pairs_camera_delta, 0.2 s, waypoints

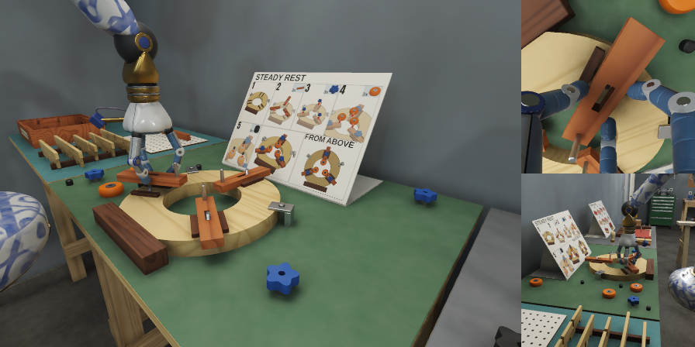R -227 -3 605, 0 94 35, 25 -34 91, 45, tips 0 -31 147, 26 15 146, -26 15 146. Base. Camera 279, -1 -94 -35

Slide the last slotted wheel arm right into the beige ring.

position x=+1 y=+11 z=+4 rotation rx=+0.0 ry=+0.0 rz=-0.1 grip=-15 thumb thumb_x=+0 thumb_y=+6 thumb_z=-2 index index_x=-1 index_y=-4 index_z=-1 middle middle_x=+1 middle_y=-3 middle_z=-1
